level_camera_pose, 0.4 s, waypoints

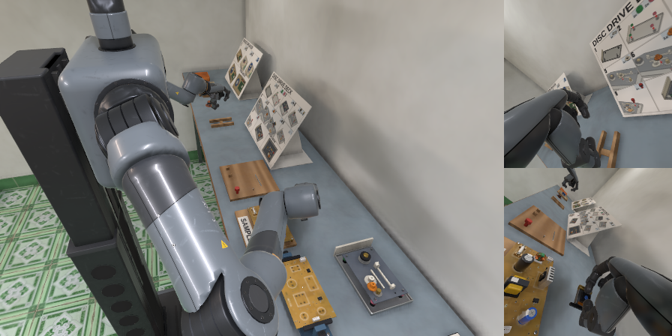R 155 609 612, 21 96 19, 14 -22 97, 4, tips 17 31 108, 25 57 109, 6 45 64, -14 42 57. L -146 564 1274, 11 94 32, -53 33 -78, 20, tips 17 -21 108, 26 -71 109, 6 -44 74, -13 -40 66. Base. Camera 714, 0 60 80, 100 0 0
R539652403521596519514478597004t500500500i500500500m500500500r500500500 L463641569511594532447533422020t500500500i500500500m500500500r500500500 B500500500

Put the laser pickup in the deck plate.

R556652385522596518555473579000t501509496i499492496 L463641568511594533447533422020
